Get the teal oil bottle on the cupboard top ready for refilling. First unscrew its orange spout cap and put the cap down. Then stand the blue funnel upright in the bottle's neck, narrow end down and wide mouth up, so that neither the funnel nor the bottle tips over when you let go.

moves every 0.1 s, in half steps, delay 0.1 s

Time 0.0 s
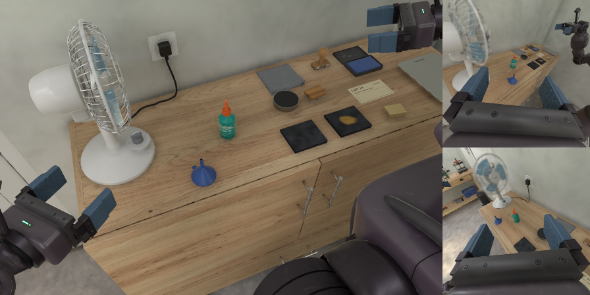C551 R570606408406524523524503597094e667659376 L439613320544512589590497456094e459660225

hold
R494502501497500498500 L503508507498500499500
R486504503491502495500 L507522516497498498500
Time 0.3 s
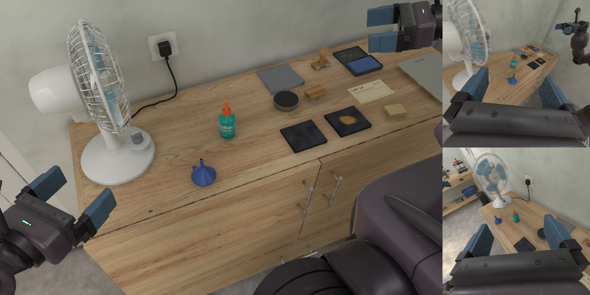C551 R570606408406524523524503597094e667659376 L439613321544512589590497456094e459660225

R474510508485504491500 L513544532492496497500
R462514512476506485500 L520566548489496495500
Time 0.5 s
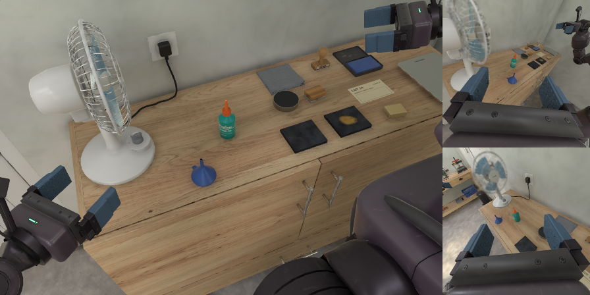C551 R568607408406527523525507597094e666658377 L440616323544513589590496457094e459661225

R455518512469506481500 L525578558484494495500
R455520512468508480500 L529580560483494494500e507514511
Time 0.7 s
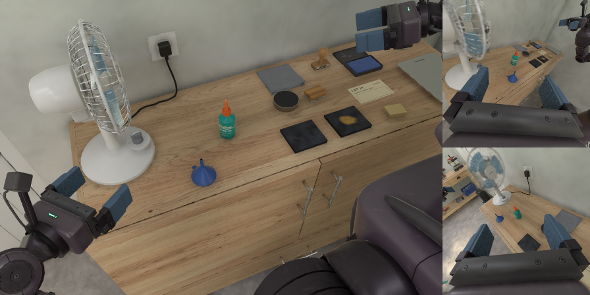C551 R562609410410537521529517594094e661654384 L443626330542518589591491459094e461662225

R456518510469508481500 L533578560483494494500
R456518510469506481500 L537576563483492494500
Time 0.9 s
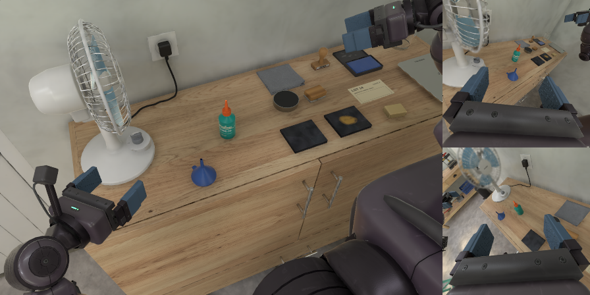C551 R559611411412544520532523592094e659653386 L445633335541522589591487461094e461663226

R456520510469506481500 L540574565486492496500
R457520509469506481468 L546566566491494499500
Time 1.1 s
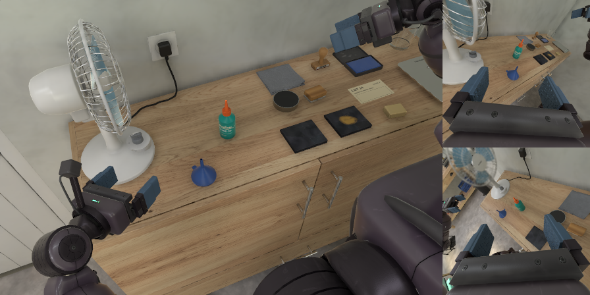C551 R554613412416552516536531588094e654650390 L449641342539526588592483465094e461664228

R456520510470508479500 L552558568499494506500
R450522512472512480500 L557550568505496510500e522540544
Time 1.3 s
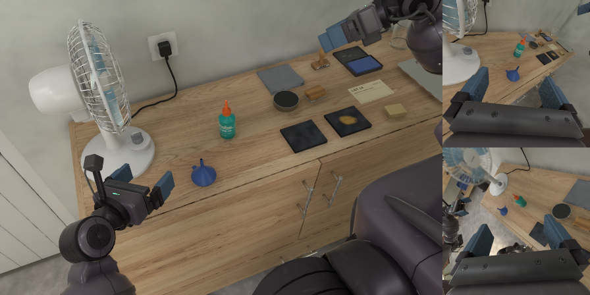C551 R548616414422561511542540582093e646646395 L456649351536528589593484467094e462668233

R447526514475514480500 L565536566510496514500e531544549
R441530515476518478500 L574524567511496516500e531544552
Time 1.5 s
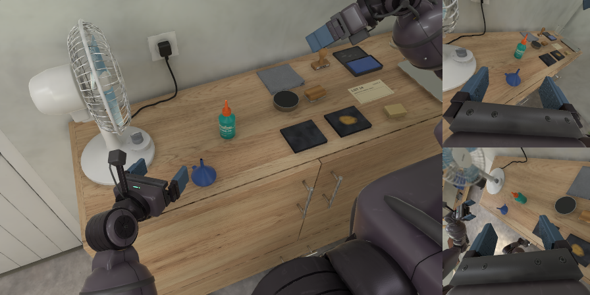C551 R544618415426566509548543577071e643644397 L461653357535527590594487468094e463670236

R441530515477520476500 L577514566513496517500
R442532514477518476500 L576514568514496516500
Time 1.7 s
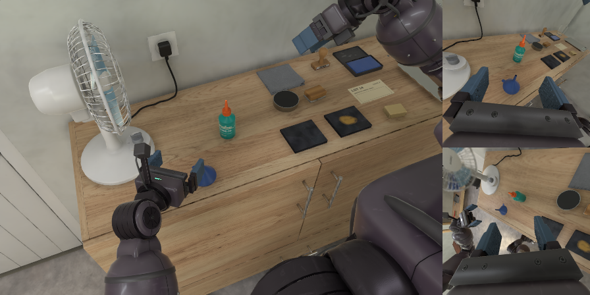C551 R536622417434575507559545567062e633641400 L471655366531525592595497469094e469677245

R445532513478518479500 L572516570512494515500
R447534510478520479500 L565522573512490512500
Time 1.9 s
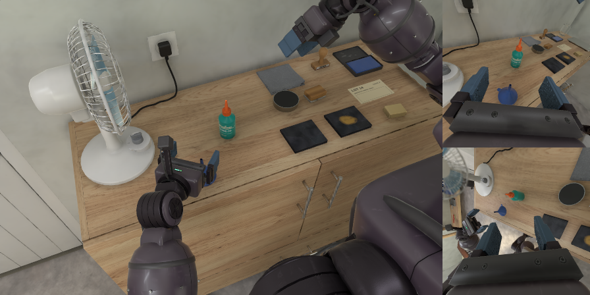C551 R532624418439579505565546561062e629640401 L477656372529523593595502470094e471680248

R446536507478520479500 L554530576513482506500
R445536506479520477500 L546538578511474497500
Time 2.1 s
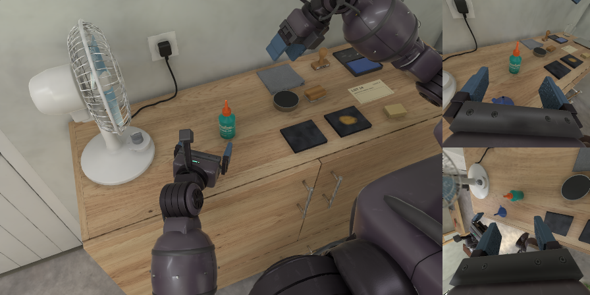C551 R526628419446584503573545552062e622638402 L484659380524519595597507475094e478685256

R445538501479518477500 L539544578508470491500
R447540498478518479500e428490491 L532548578509468489500
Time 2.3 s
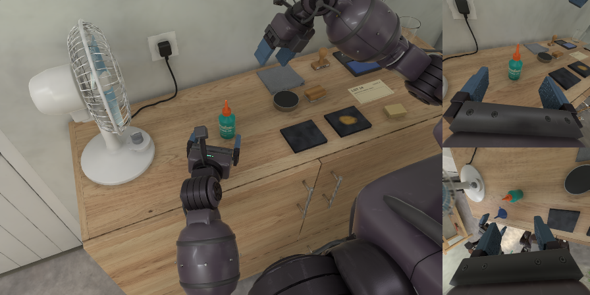C551 R520632420453588499580542543062e615636402 L488663388514515598599506485094e491690263

R448540496483522478500 L524544567508472491500
R453538497491526476500 L515534547504480493500e601502546
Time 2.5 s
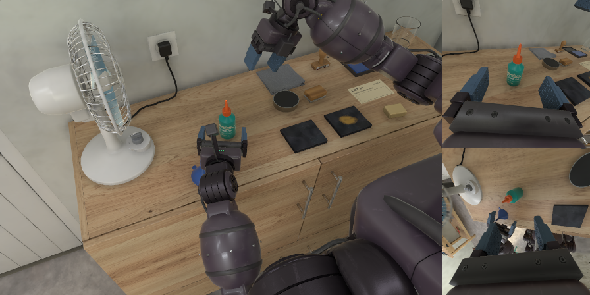C551 R514637420460592495586539534062e607634401 L492669396504512599600502496094e505693270

R457536494499528476500 L505520526502488497500e568498530
R458538493499528476500
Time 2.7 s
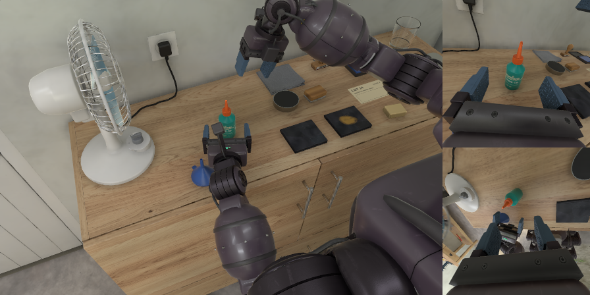C551 R509641419469595496592531524062e601633400 L493672401498511599600500502094e516694275

R457540490499528476500 L499504502
R455540489499528476500
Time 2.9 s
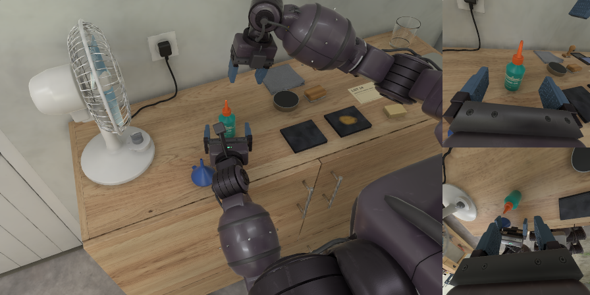C551 R504646418479598499597521512062e591630398 L493672401497510599600500504094e520693277

R456542487499528476500
R456540484499526476500
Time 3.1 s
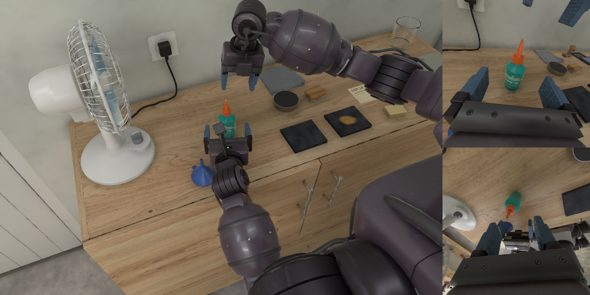C551 R500649418486599499599514504062e588629396 L493672401497510599600500503094e520693277

R463536484499522478500
R474524489500516486500
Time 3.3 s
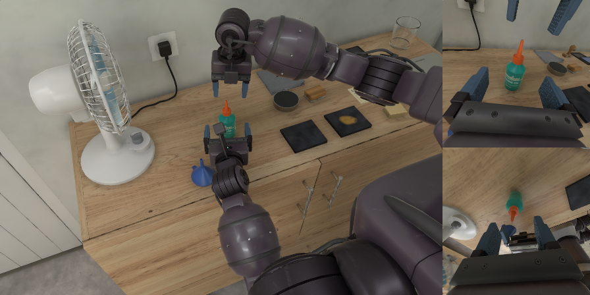C551 R495654416495600499600505494062e580627393 L493672401497510599600500504094e520693277

R486514496500510493500
R494506499
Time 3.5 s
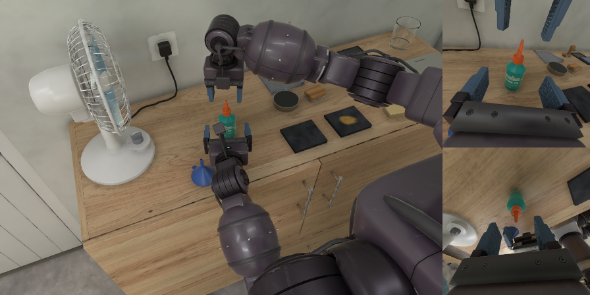C551 R493656415500600499599500489062e575625391 L493672401497510599600500503094e520693277

hold
hold
